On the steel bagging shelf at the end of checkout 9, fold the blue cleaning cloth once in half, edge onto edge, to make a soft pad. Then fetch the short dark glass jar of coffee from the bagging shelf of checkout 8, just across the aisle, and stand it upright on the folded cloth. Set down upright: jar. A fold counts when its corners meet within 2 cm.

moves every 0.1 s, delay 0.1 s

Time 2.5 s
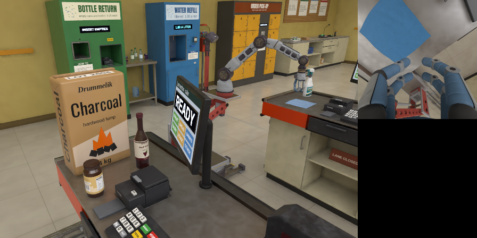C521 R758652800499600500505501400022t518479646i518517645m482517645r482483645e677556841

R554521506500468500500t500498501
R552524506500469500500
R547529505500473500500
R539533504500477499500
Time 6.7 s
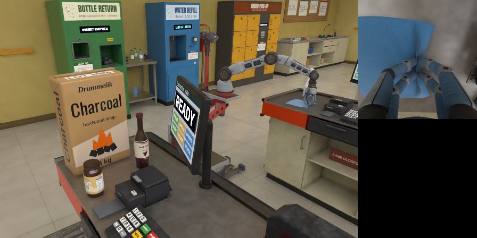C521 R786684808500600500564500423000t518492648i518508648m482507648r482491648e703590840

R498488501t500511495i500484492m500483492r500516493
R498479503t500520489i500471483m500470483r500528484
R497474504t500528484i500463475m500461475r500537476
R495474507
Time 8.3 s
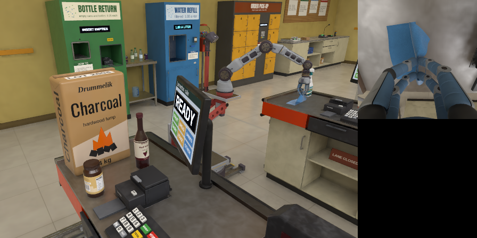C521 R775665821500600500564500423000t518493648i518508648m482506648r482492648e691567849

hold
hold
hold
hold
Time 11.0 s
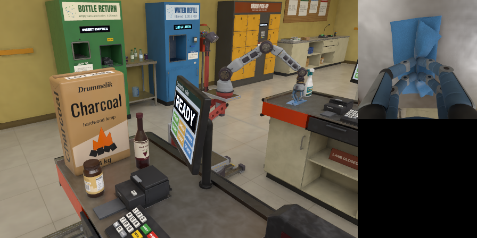C521 R769682829500600500564500423010t518486646i518512646m482512646r482487646e693568852

Rt500495501i500507501m500507501r500494501
Rt500499500i500502500m500502500
R500499500t500501500
R500494500
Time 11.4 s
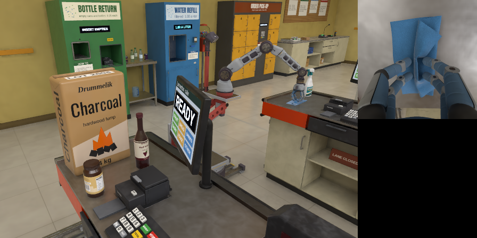C521 R769682829500600500564500423022t518481647i518519647m482519646r482481647e693568852

R500488500
R500484500
R500485500
R500490500
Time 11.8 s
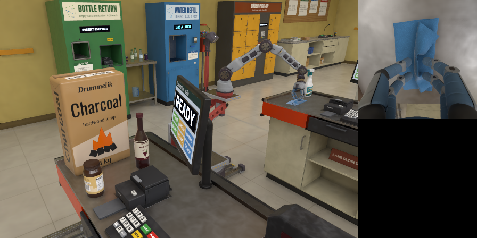C521 R769676829500600500564500423021t518482647i518519647m482519646r482481647e691565852

hold
hold
hold
R501500499499495500500t500504500i500496500m500497500r500505499
R502500498498488500500t500506500i500495500m500495500r500506500
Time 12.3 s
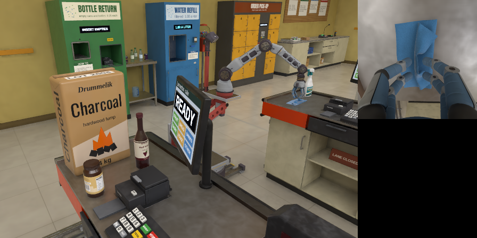C521 R769675829500600500566500425020t518482647i518518647m482518646r482482647e691565852

R503501497497479500500i500495500r500506500
R504501495497472501500t500504500i500495500m500495500r500505500
R505501494496466501500t500503499i500497499m500497499r500504499
R505501494496462501500t500508497i500490496m500490496r500510495
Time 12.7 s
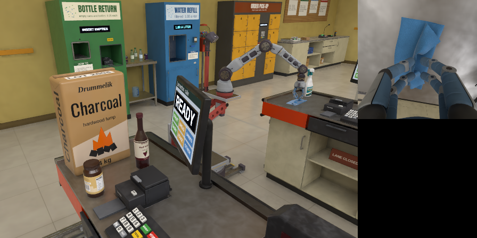C521 R770676827500600496585498447009t518488647i518513647m482513646r482488647e691565853

R505501494495461500500t500501500i500499500m500498500r500501500
R506501493495461500500r500498501
R505500494495461500500m500503502
R505501494495461501500r500498501
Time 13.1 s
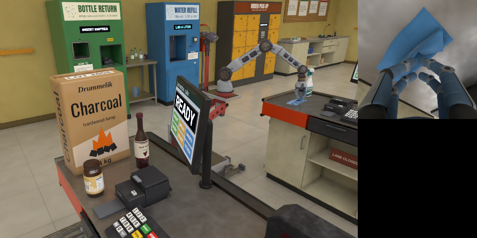C521 R773676824504599490600496498004t518490646i518510646m482510646r482490646e692566853

R505501494495462501500t500499500
R505502494495463501500
R504504495496467500500
R502507496497474500500
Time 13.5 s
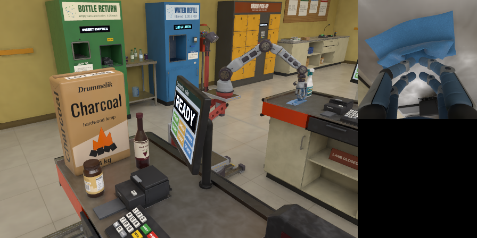C521 R775677822509599487587499549006t518489647i518511646m482511646r482489647e691565853

R501512498498485500500
R499514501
R498513504
R497508504500500500500
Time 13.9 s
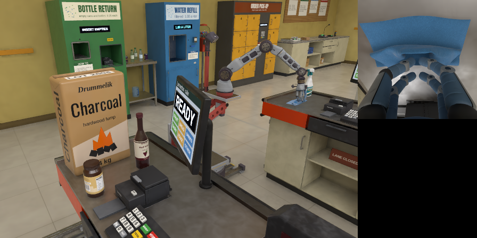C521 R775681822511598486577500564006t518489646i518511646m482511646r482489647e692566852

R497504503
hold
hold
hold
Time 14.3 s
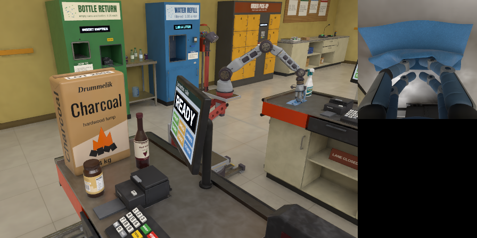C521 R774683823511598486577500564006t518489646i518511646m482511646r482489647e692567853

Rt500498500i500502500m500502500r500498500
Rt500495500i500506500m500506500r500494500
Rt500491500i500509500m500509500r500491500
Rt500490500i500511500m500511500r500489500
Rt500489500i500512500m500512500r500488500
Rt500489500i500512500m500512500r500488500
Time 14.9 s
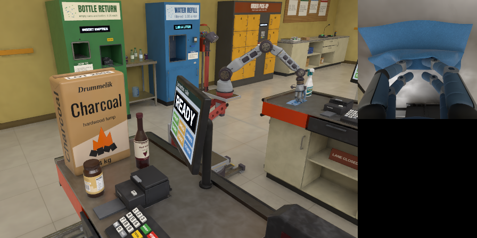C521 R774683823511598486577500564022t518481647i518519646m482519646r482481647e692567853

Rt500489500i500512500m500512500r500488500
Rt500489500i500512500m500512500r500488500
Rt500489500i500512500m500512500r500488500
Rt500488500i500512500m500512500r500488500
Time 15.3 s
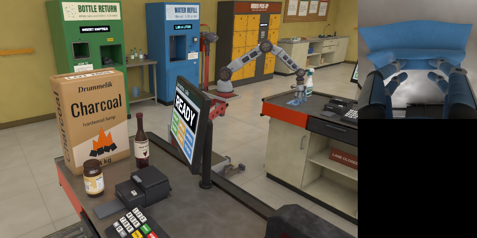C521 R774683823511598486577500564049t518467647i518533647m482532646r482467647e692567853

Rt500488500i500512500m500512500r500488500
Rt500488500i500512500m500512500r500488500
Rt500489500i500512500m500512500r500488500
Rt500489500i500512500m500512500r500488500
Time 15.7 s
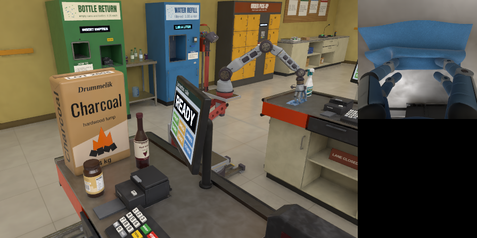C521 R774683823511598486577500564082t518451647i518548647m482548647r482452647e692567853

Rt500489500i500512500m500512500r500488500
Rt500489500i500512500m500512500r500488500
Rt500489500i500512500m500512500r500489500
Rt500488500i500511500m500511500r500489500
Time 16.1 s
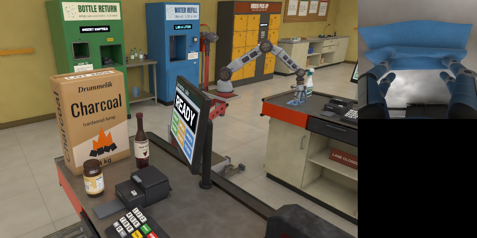C521 R774683823511598486577500564106t518439647i518561647m482561647r482439647e692567853

Rt500492500i500509499m500509499r500491499
Rt500495500i500505500m500505500
Ri500502500
Rr500499500
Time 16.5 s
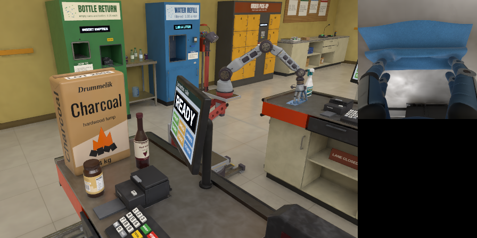C521 R774683823511598486577500564126t518426647i518574646m482574646r482427647e692567853

hold
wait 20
R497499504
R495499507
R493499509
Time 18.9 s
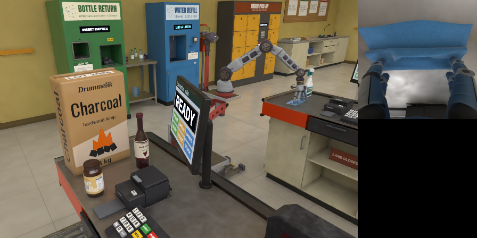C521 R774683823511598486577500564126t518426647i518574647m482574647r482426647e692566853

R493500509
R492500510
R492500510
R492499509
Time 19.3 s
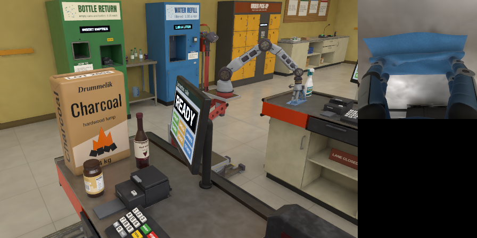C521 R770683827511598486577500564126t518426647i518574647m482574647r482426647e690563856

R492499509
R492500509
R492500510501500501500
R493501509503500503500
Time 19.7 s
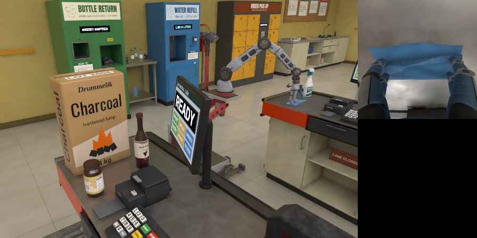C521 R767682831511598486577500564126t518426647i518574647m482574647r482426647e688561857

R493501508506500505500
R494502507508500507500
R494502508509500507500
R494503508507500505500
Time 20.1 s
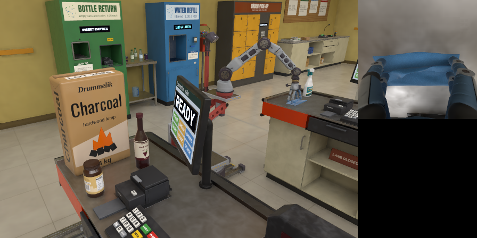C521 R764683834504600494577500564126t518426647i518574647m482574647r482426647e689562856

R493502508504500503500
R492501509502500502500
R492501510
R492500509
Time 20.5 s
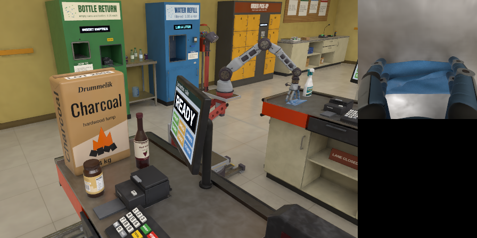C521 R761684838500600500577500564126t518426647i518574647m482574647r482426647e689562857

R492500509
R492500509
R493500510
R492495510
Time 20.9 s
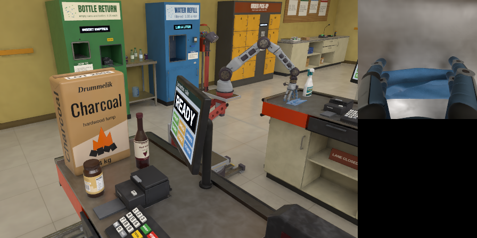C521 R758684842500600500577500564126t518426647i518574647m482574647r482426647e687559859

R493487509
R496472505
R501461499
R504452495
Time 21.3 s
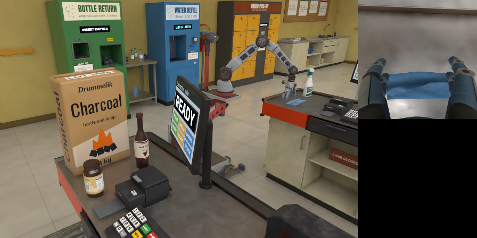C521 R756676845500600500577500564126t518426647i518574647m482574647r482426647e682554861

R505454493
R505462494
R504474495
R502487498
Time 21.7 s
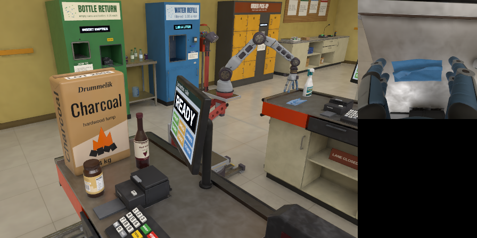C521 R757661842500600500577500564126t518426647i518574647m482574647r482426647e678550861

R500495499
hold
R500500500
hold
R503503497499500499500
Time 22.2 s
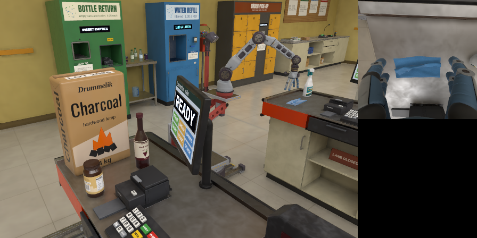C521 R758657842500600500577500564126t518426647i518574647m482574647r482426647e677549861

R506507492498500498500
R511513483497500496500
R517519475495500494500
R521524470494500493500
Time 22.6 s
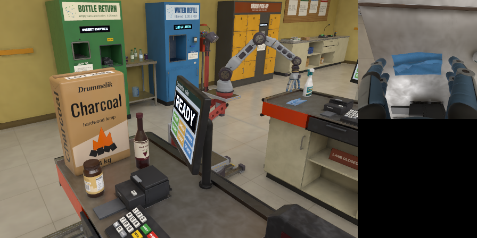C521 R762662836505600496577499564126t518426647i518574647m482574647r482426647e680552859

R522527468493501492500
R522526468493501492500
R522526469493500492500
R518524475495500494500
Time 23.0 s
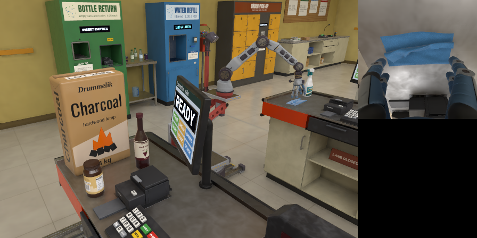C521 R771672823515598487577497564126t518426647i518574647m482574647r482426647e686559854

R510522485497500496500
R504519495498500498500
R500517499
R498513502
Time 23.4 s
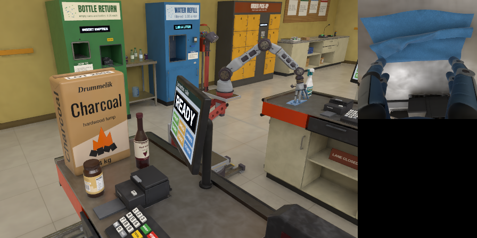C521 R774680819518597484577496564126t518426647i518574647m482574647r482426647e690564852

R495507505500500501500
R494502508500500502500
R493501508499500502500
R493501508500500502500
